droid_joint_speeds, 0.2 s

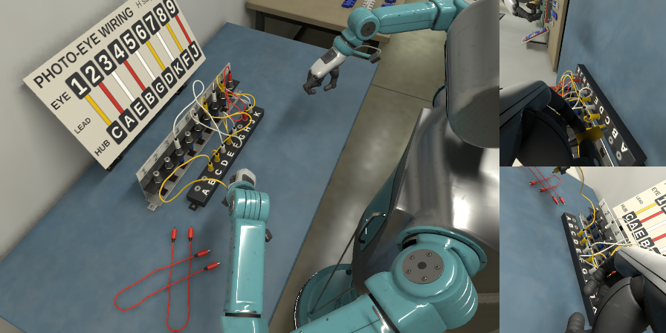R joints 92 89 -89 125 96 -52 -13, 389 -316 193, 0 0 -100, 69 72 0, 14, tips 17 27 106, 18 67 107, 6 43 74. L joints 58 48 -60 124 53 -55 -28, 478 105 163, 59 2 -81, -6 100 -2, 2, tips 18 -34 106, 18 -57 108, 7 -45 63. Torso joints 350. Base. Camera 218 505 909, 27 -54 -80, -90 -44 0

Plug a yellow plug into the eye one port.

[0.00, 0.00, 0.00, 0.00, 0.00, 0.00, 0.00, 0.86, 0.000, 0.000, 0.000, 0.000, 0.000, 0.000, 0.000, 0.000, 0.000, -0.24, -0.33, 0.02, -0.41, -1.23, 0.36, 0.11, 1.00, -0.001, -0.020, -0.015, 0.000, 0.021, -0.016, 0.000, 0.000, 0.000, 0.000, 0.000, 0.000, 0.00]
